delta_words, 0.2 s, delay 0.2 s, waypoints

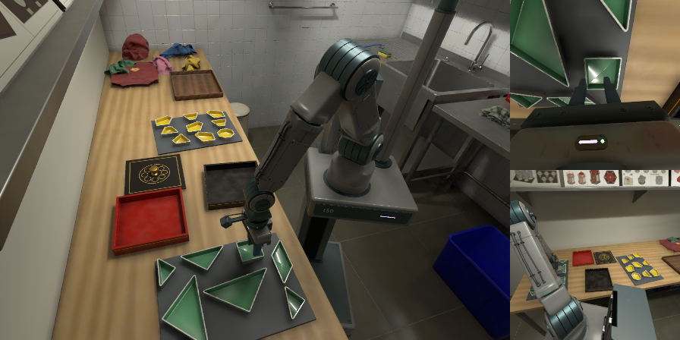R 43 739 516, 0 100 0, -39 0 92, 32. Base. Camera 802, 4 64 76, 100 -6 0

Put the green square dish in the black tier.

R left 9 down 7 away 11 cw 4 tipleft 1 B500500500
